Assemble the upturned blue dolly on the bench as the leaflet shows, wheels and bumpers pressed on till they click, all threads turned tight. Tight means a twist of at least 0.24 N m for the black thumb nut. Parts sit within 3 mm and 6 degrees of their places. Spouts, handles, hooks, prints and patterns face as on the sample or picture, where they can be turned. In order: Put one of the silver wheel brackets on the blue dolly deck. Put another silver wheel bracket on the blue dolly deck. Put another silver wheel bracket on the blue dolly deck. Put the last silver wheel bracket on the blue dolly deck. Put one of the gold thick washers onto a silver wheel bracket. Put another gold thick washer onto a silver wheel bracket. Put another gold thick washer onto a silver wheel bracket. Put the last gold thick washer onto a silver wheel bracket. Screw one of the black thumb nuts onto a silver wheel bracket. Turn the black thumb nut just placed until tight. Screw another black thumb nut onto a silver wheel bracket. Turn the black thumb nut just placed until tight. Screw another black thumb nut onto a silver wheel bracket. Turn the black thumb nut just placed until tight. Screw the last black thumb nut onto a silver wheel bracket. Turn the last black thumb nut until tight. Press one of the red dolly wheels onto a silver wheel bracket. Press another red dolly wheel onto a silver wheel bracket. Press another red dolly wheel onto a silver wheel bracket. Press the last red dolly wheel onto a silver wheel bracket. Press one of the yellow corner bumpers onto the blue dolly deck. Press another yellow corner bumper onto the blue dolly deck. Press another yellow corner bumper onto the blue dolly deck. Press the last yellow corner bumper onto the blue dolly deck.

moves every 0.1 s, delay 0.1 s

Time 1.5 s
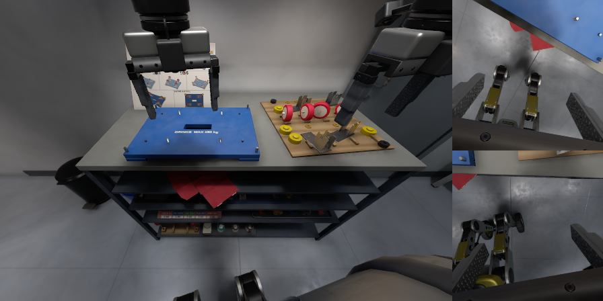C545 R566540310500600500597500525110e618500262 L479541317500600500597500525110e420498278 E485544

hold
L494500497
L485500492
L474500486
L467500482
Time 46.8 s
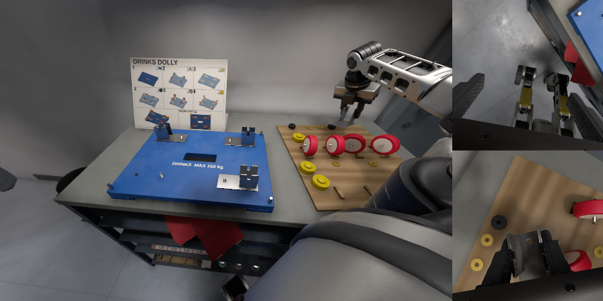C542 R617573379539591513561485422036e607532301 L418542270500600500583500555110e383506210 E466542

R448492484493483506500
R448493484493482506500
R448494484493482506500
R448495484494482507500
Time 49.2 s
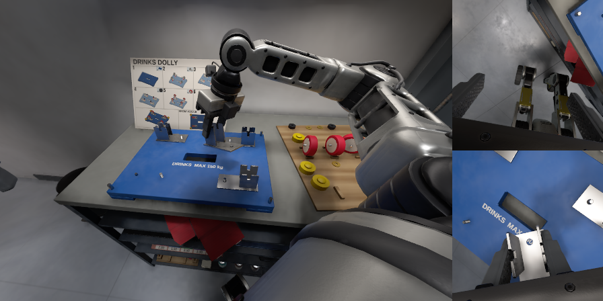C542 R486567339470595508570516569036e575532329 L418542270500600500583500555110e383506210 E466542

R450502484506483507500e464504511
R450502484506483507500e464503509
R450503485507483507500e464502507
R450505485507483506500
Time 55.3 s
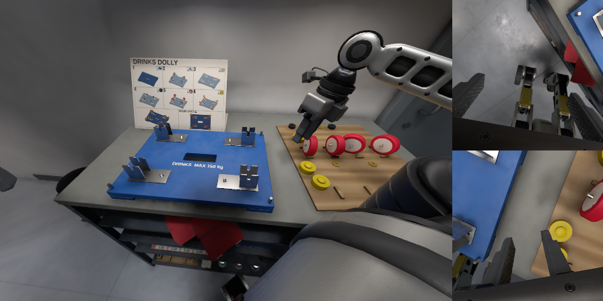C542 R559569335484599502587514547036e616531281 L418542270500600500583500555110e383506210 E466542

R555512506498511494500
R554515506499511494500e504498480
R552518506499511494500e503501484
R547524505499511495500
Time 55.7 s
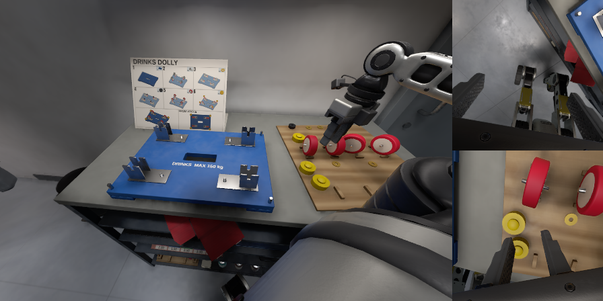C542 R580574337491600501594508533036e618530274 L418542270500600500583500555110e383506210 E466542

R539529504499511495500
R524530503500509495500
R509526501500506496500
R501515500500503498500
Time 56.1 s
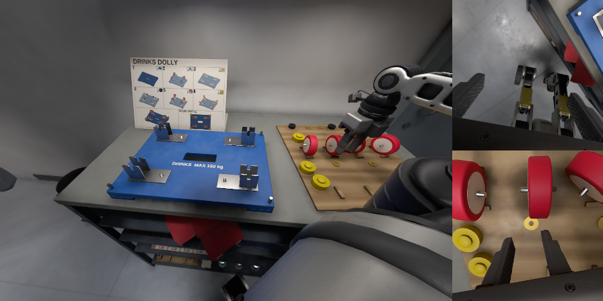C542 R597587339499600500598501517036e618529270 L418542270500600500583500555110e383506210 E466542

hold
R500500500
hold
R500502500
R500511501
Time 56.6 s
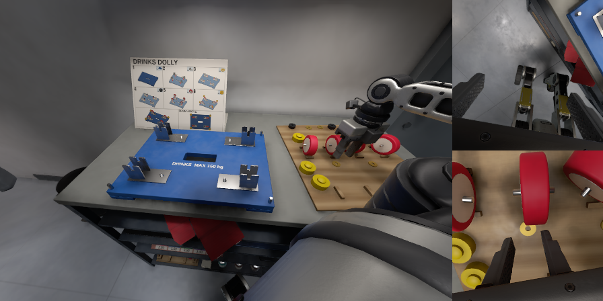C542 R597589339500600500599500516036e618529270 L418542270500600500583500555110e383506210 E466542

R500520501
R500523501
R500520500
R500512500
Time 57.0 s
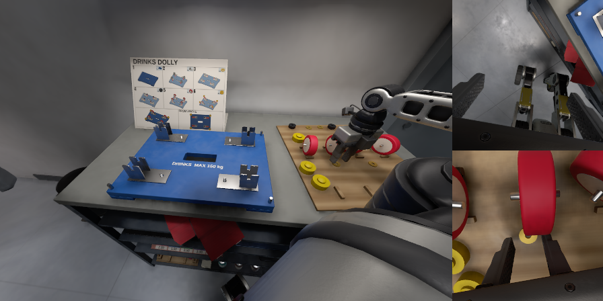C542 R597597339500600500599500516036e618529272 L418542270500600500583500555110e383506210 E466542

hold
hold
R500500500500500500496
hold
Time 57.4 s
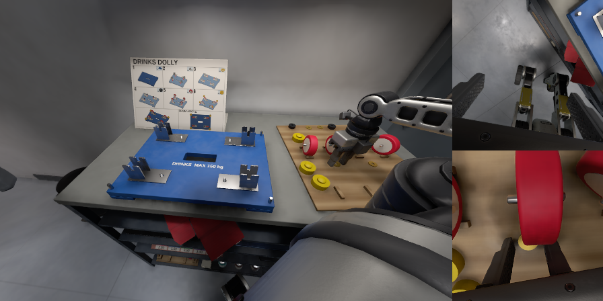C542 R597599339500600500599500516034e618529272 L418542270500600500583500555110e383506210 E466542

R500500500500500500466
hold
hold
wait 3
R499488500e500503499
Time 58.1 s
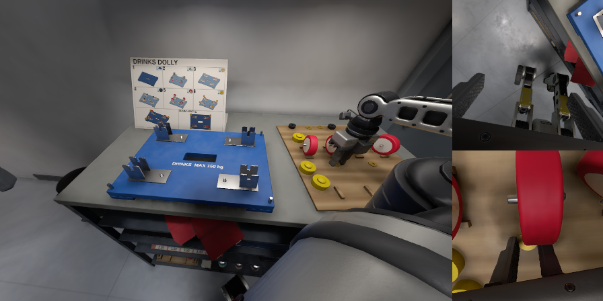C542 R597599339500600500599500516024e618529272 L418542270500600500583500555110e383506210 E466542

R496474500500498500500e501501495
R485464497500496500500e500500499
R473462494500494500500e500499501
R461466491500494500500e499501507
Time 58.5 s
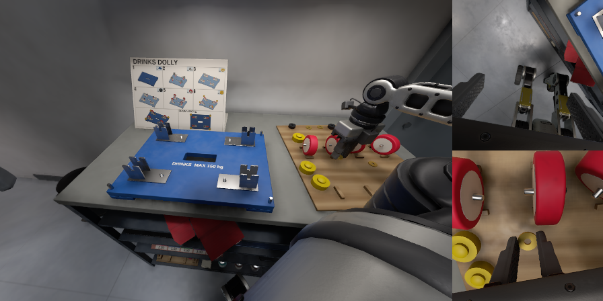C542 R591586338500600501598500521024e618529271 L418542270500600500583500555110e383506210 E466542

R454472490499494500500
R450479489499493500500
R449484489500493500500
R448487488500493501500
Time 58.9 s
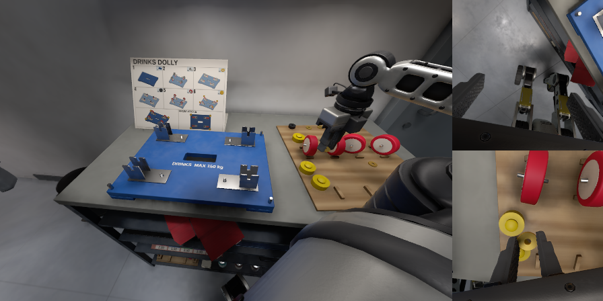C542 R570576334501600501595499530024e616529279 L418542270500600500583500555110e383506210 E466542

R447488488499493501500
R446490489499493500500
R446492489500493500500
R446494489500494501500
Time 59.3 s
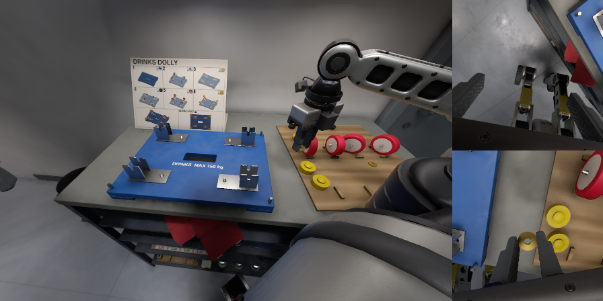C542 R550572330501600500592499539024e612530292 L418542270500600500583500555110e383506210 E466542

R446496488500494501500
R446497488500493500500
R446498488500493500500e455502545 Le500500500
R446499489500493501500
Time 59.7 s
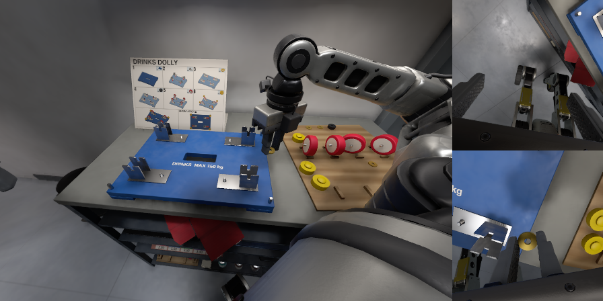C542 R527570325501600500588499548024e598533312 L418542270500600500583500555110e383506210 E466542

R446500489500493501500
R446503488499493500500
R449508488500494500500
R466523492500494501500
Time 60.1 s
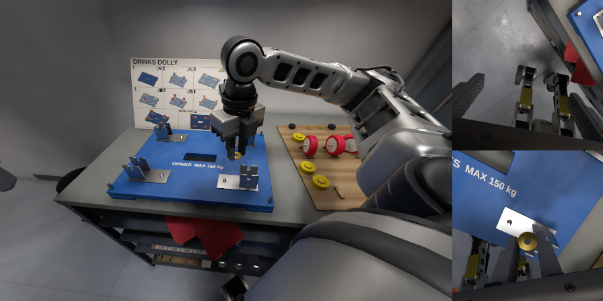C542 R504571320501600500583499556024e576533329 L418542270500600500583500555110e383506210 E466542

R485537497500494501500
R497536500500495501500
R499526500
R500513500500499500500
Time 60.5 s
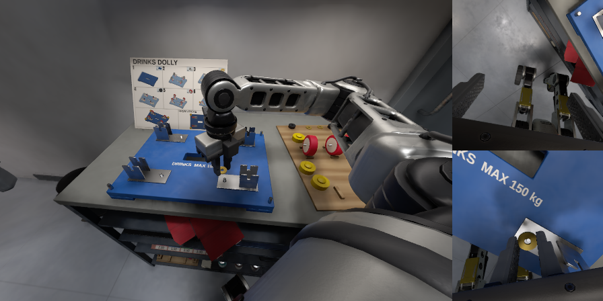C542 R497585318500600500578500562024e567540332 L418542270500600500583500555110e383506210 E466542

R501505500
hold
hold
hold
R501499498
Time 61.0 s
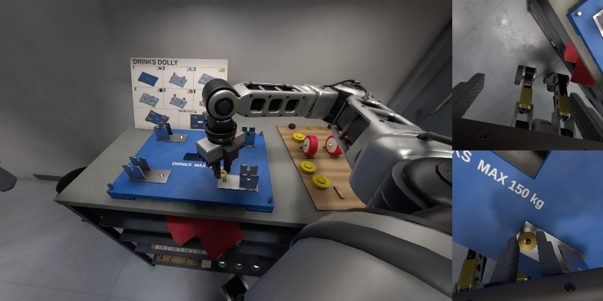C542 R497586318500600500578500563024e567540331 L418542270500600500583500555110e383506210 E466542

R502500497
R503500496
R503500496
R503500496
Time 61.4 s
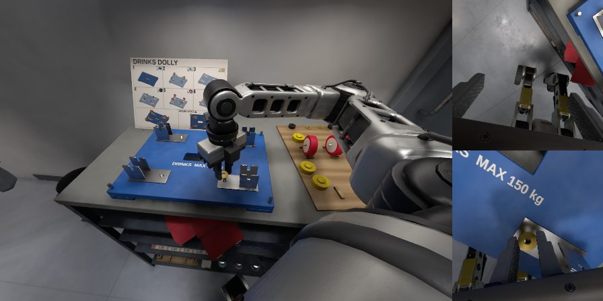C542 R498586317500600500578500563024e568540331 L418542270500600500583500555110e383506210 E466542

R502500496
R501502498
R501504499
R500505500
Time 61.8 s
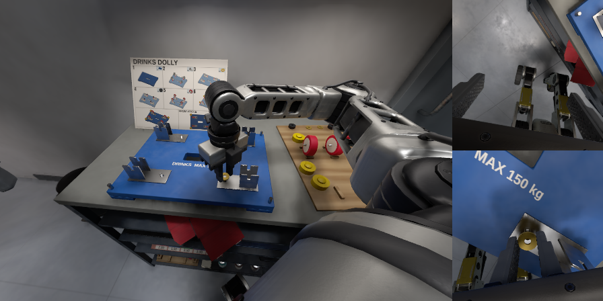C542 R499587316500600500578500563024e569541331 L418542270500600500583500555110e383506210 E466542

R500505500
R500505500
R500505500e502498500
R500505500
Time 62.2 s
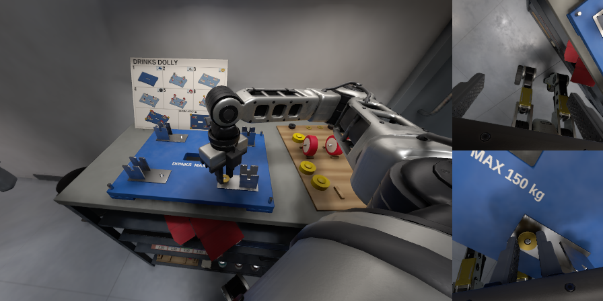C542 R499589316500600500578500563024e569541331 L418542270500600500583500555110e383506210 E466542

R500504500
R500505500
R500505500
hold
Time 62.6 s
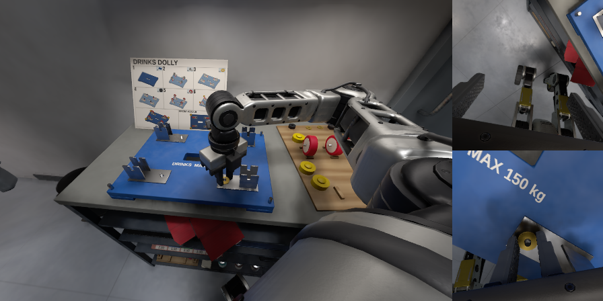C542 R499591316500600500578500563024e569541331 L418542270500600500583500555110e383506210 E466542

hold
hold
R500500500500500500512
hold
hold
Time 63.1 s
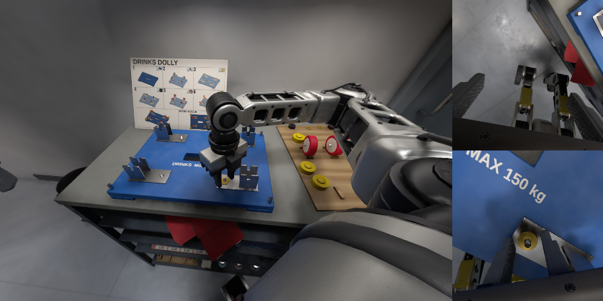C542 R499591316500600500578500563036e569542331 L418542270500600500583500555110e383506210 E466542

hold
R500493500
R500481500
R502467500
R504457501
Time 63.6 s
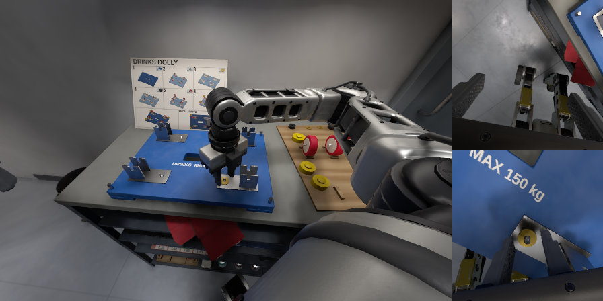C542 R499586316500600500578500563036e569539331 L418542270500600500583500555110e383506210 E466542

R517460503
R536474507
R550488509
R554494510
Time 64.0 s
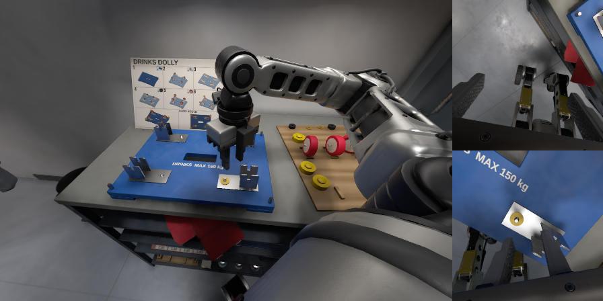C542 R510572318500600500578500563036e582534325 L418542270500600500583500555110e383506210 E466542

R554496510
R555497510
R555499510
R555500510
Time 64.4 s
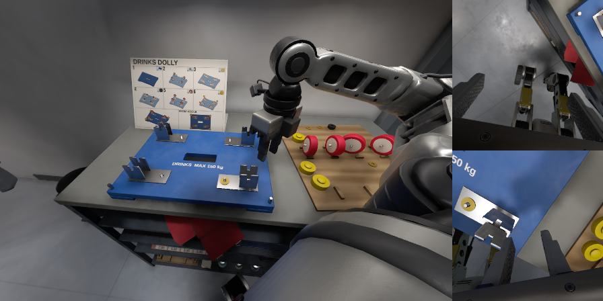C542 R533570322500600500578500563036e604532305 L418542270500600500583500555110e383506210 E466542

R555500510e533497447
R555501510e526501449
R554502510
R554503510
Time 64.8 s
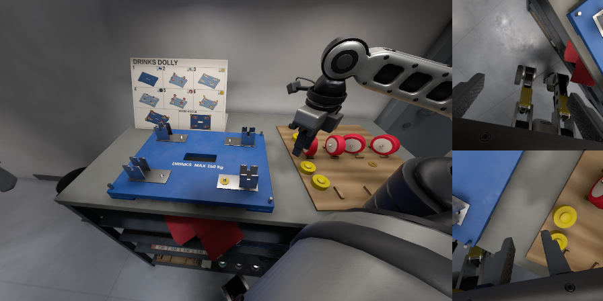C542 R556571326500600500578500563036e615531283 L418542270500600500583500555110e383506210 E466542

R555503510
R555504510
R554505510
R554506510e502501481
